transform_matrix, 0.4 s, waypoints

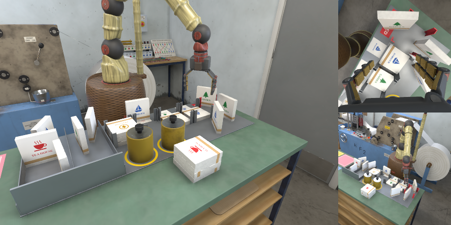R 476 300 136, -6 10 -99, 81 59 1, 124. Base. Camera 1180 -327 456, -76 48 -43, 53 85 1
matrix: -0.584 0.810 -0.057 0.476 0.804 0.587 0.098 0.300 0.113 0.011 -0.994 0.136; gripper: 0.124
base: 0.000 0.000 0.000

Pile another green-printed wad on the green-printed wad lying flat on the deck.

matrix: -0.959 0.255 -0.127 0.463 0.226 0.952 0.207 0.325 0.173 0.170 -0.970 0.141
